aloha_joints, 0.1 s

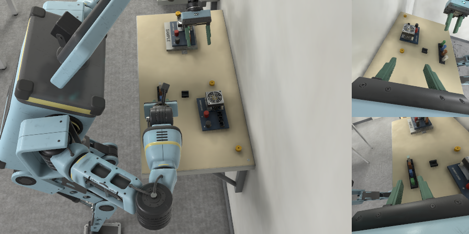R joints 122 42 -100 132 -92 32 -1, 368 12 94, 0 78 -63, 100 0 0, 36. L joints 111 65 -82 90 -42 69 -72, 533 273 119, 4 -81 -58, -100 -5 0, 68. Torso joints 384. Base. Camera 386 -881 1272, 2 57 -82, 100 -8 -3
[1.932, 1.142, -1.428, 1.574, -0.738, 1.199, -1.265, 0.62, 2.126, 0.736, -1.739, 2.295, -1.610, 0.556, -0.018, 0.33, 0.384, 0.000, 0.000, 0.000]

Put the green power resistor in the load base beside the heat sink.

[1.931, 1.141, -1.428, 1.572, -0.738, 1.199, -1.266, 0.62, 2.113, 0.721, -1.746, 2.288, -1.639, 0.549, -0.002, 0.25, 0.384, 0.000, 0.000, 0.000]
